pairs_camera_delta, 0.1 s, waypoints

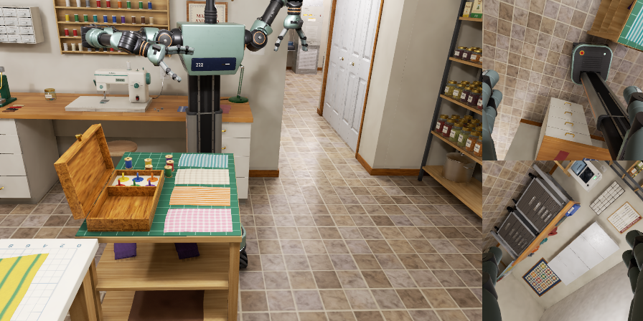R -229 -387 1524, 93 35 9, 28 -87 41, 126, tips 0 -75 146, 12 74 147, -12 74 147. L 235 -533 1791, -3 92 40, -95 9 -29, 126, tips 0 75 145, 12 -74 147, -12 -74 147. Base. Camera 1582, 3 -92 -40

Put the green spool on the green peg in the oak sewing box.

R: position x=+15 y=+19 z=-39 rotation rx=-2.6 ry=+21.1 rz=-12.8 | L: position x=+1 y=+0 z=+0 | base forward=+0 left=+0 turn_left=+0.0
